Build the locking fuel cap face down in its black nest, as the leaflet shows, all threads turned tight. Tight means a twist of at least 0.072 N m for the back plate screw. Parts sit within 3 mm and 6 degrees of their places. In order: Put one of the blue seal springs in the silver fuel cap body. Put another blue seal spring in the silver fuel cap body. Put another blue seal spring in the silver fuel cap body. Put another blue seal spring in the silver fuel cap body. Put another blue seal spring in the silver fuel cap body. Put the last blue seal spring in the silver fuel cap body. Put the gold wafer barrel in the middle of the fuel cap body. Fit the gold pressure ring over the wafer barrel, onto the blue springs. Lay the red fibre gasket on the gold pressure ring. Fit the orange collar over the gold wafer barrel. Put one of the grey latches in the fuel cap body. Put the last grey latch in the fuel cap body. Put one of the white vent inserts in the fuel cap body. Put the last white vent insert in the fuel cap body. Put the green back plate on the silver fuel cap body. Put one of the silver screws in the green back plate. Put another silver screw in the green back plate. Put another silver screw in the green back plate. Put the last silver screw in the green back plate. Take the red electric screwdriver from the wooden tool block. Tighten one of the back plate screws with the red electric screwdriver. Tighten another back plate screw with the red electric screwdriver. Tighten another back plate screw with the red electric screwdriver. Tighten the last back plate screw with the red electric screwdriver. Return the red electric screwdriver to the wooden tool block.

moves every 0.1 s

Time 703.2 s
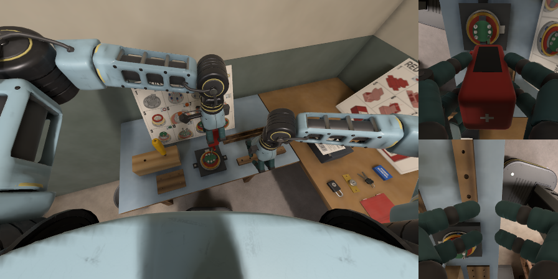C560 R549625304500600500527500404013t519485609i519514609m481515609r481486609e619551279 L507600316502600499473501596034t519525630i519475631m481474631r481526631e431533304 E500560

hold
hold
hold
hold
hold
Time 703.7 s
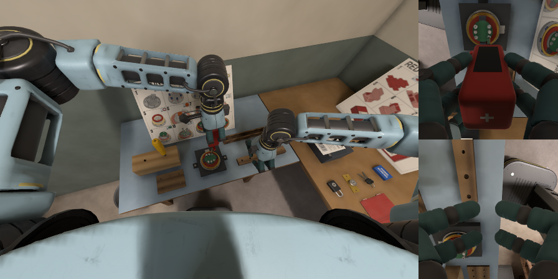C560 R549625304500600500527500404013t519485609i519514609m481515609r481486609e619551279 L507601316502600499473501596034t519525630i519475631m481474631r481526631e431533304 E500560

hold
hold
hold
hold
hold
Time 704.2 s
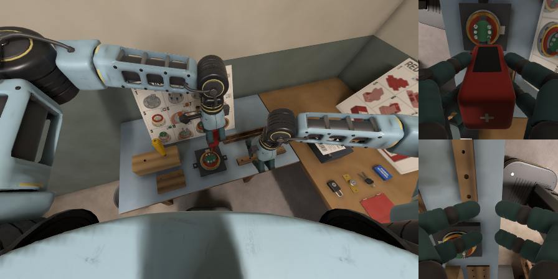C560 R549625304500600500527500404013t519485609i519514609m481515609r481486609e619551279 L507601316502600499472501596034t519524630i519475631m481475631r481526631e431533304 E500560

hold
hold
hold
hold
Lt499481494i501534484m501534484r501464484
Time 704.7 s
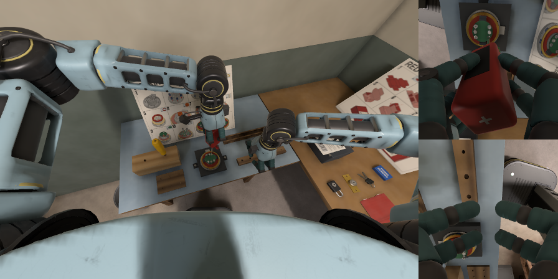C560 R550625303500600500527500404013t519485609i519514609m481515609r481486609e619551278 L507601316502600499471502596017t519517628i519484628m481480629r481523630e431533304 E500560

L499500498t499490497i501522489m501532483r501461481
L499498499i501521489m501528485r501466483
L499497499i501521490m501528485r501467484
Li501521490m501528486r501467485
L499497499500496500500i501521490m501528486r501466484
